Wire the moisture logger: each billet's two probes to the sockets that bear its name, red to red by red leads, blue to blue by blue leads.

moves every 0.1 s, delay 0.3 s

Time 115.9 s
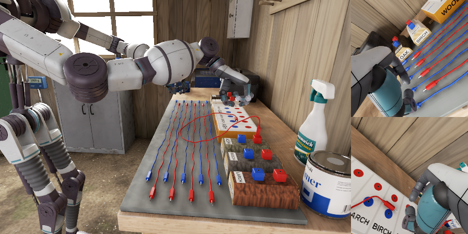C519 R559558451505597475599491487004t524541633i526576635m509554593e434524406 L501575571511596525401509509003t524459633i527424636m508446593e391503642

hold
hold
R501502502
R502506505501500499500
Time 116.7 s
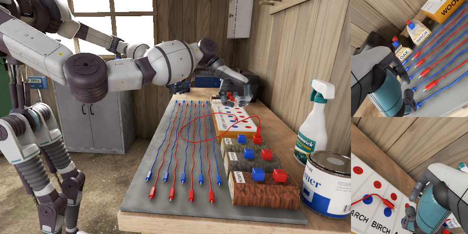C519 R560562453505597476599492487004t524541633i526576635m509554593e434525408 L501575571511596525401509509003t524459633i527424636m508446593e391503642

R504520509506501499500
R503517507505500499500
R502515504
R500513502
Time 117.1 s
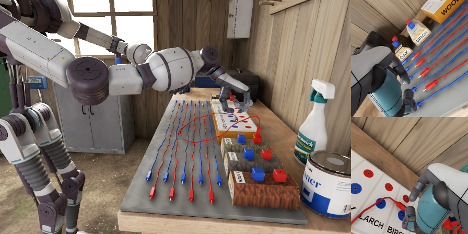C519 R562570458505599485599493485004t524541633i526576635m509554593e433528412 L501575571511596525401509509003t524459633i527424636m508446593e391503642

R500509501
R500505500
R500502500
hold
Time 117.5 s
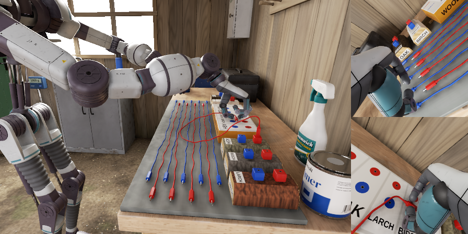C519 R562576459506599487599492485004t524541633i526576635m509554593e432531413 L501575571511596525401509509003t524459633i527424636m508446593e391503642

hold
Rt500503500i501497500
Rt500505500i501495500
hold
Rt500504500i500495500
Rt500500499i500499499
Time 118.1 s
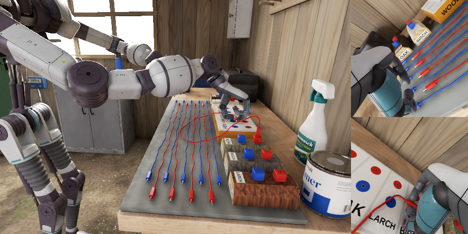C519 R562576459506599487599492485001t524543633i527574635m509554593e432531413 L501575571511596525401509509003t524459633i527424636m508446593e391503642

Rt500502498i500498498m500500496
hold
Rt500504499i500497499
Rm500500496
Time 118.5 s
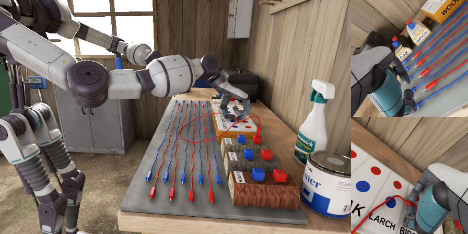C519 R562576459506599487599492485000t524544633i527572635m509555592e432531413 L501575571511596525401509509003t524459633i527424636m508446593e391503642

Rm500500496
Rm500500496
Rm500500496
hold
